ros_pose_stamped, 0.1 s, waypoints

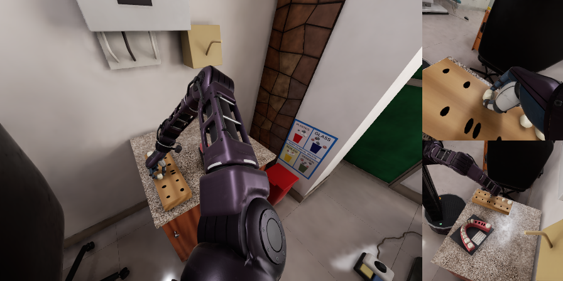R 418 -344 58, -13 9 -99, 59 80 0, 9, tips 13 24 104, 13 54 105, 6 37 56, -8 34 51, -17 33 46. Base. Head -69 39. Camera 82 -83 543, 28 -72 -63, -93 -37 0
pose: {position: {x: 0.4181, y: -0.3443, z: 0.0579}, orientation: {x: -0.312, y: -0.947, z: -0.024, w: 0.074}}
gripper: {position: 0.0087}
thumb: {thumb_x: 0.0130, thumb_y: 0.0244, thumb_z: 0.1044}
index: {index_x: 0.0127, index_y: 0.0542, index_z: 0.1050}
middle: {middle_x: 0.0057, middle_y: 0.0372, middle_z: 0.0565}
ring: {ring_x: -0.0084, ring_y: 0.0337, ring_z: 0.0510}
little: {little_x: -0.0175, little_y: 0.0333, little_z: 0.0460}
base: {forward: 0.0000, left: 0.0000, turn_left: 0.000}
head: {pan: -1.197, tilt: 0.679}

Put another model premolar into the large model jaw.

pose: {position: {x: 0.4184, y: -0.3443, z: 0.0693}, orientation: {x: -0.312, y: -0.947, z: -0.024, w: 0.074}}
gripper: {position: 0.0000}
thumb: {thumb_x: 0.0140, thumb_y: 0.0360, thumb_z: 0.1013}
index: {index_x: 0.0141, index_y: 0.0436, index_z: 0.1020}
middle: {middle_x: 0.0057, middle_y: 0.0372, middle_z: 0.0536}
ring: {ring_x: -0.0084, ring_y: 0.0347, ring_z: 0.0484}
little: {little_x: -0.0178, little_y: 0.0335, little_z: 0.0433}
base: {forward: 0.0002, left: 0.0005, turn_left: 0.001}
head: {pan: -1.193, tilt: 0.679}
